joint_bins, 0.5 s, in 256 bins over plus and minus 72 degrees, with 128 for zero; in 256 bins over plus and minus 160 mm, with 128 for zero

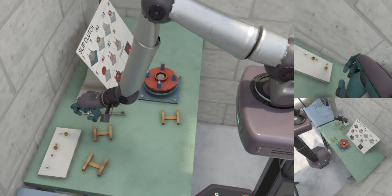R joints 5 71 1 92 5 -37 -2, 663 -40 958, 29 -3 -96, 95 -14 29, 10, tips 18 29 106, 18 66 108, 6 43 74, -10 40 66, -21 39 60. Torso joints 928. Base. Camera 308 679 1875, 11 -68 -73, -99 -16 0

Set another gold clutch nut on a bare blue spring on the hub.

103 152 102 71 160 191 127 28 128 128 128 128 128 128 128 128 128 128 128 128 128 128 128 128 128 128 128
